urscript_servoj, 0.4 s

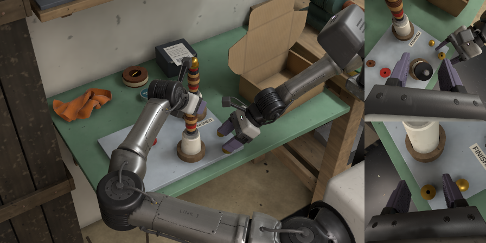R joints 100 20 -124 99 -102 15 23, 550 40 865, 27 65 -71, 92 -38 0, 60. L joints 92 45 -87 97 -77 50 -17, 603 131 1014, 30 -64 -71, -90 -43 0, 54. Torso joints 486. Base. Camera -318 708 1989, 62 -37 -69, -52 -85 -1
servoj([1.7534, 0.3427, -2.1564, 1.7250, -1.7828, 0.2685, 0.3959]) # right
rq_move(93) # right
servoj([1.5992, 0.7890, -1.5203, 1.6957, -1.3421, 0.8790, -0.2895]) # left
rq_move(109) # left
set_torso([0.486])
set_base([0.000, 0.000, 0.0000])

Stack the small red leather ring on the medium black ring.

servoj([1.7527, 0.3425, -2.1556, 1.7255, -1.7853, 0.2691, 0.3984]) # right
servoj([1.5909, 0.8497, -1.4899, 1.7043, -1.2831, 0.9222, -0.3781]) # left
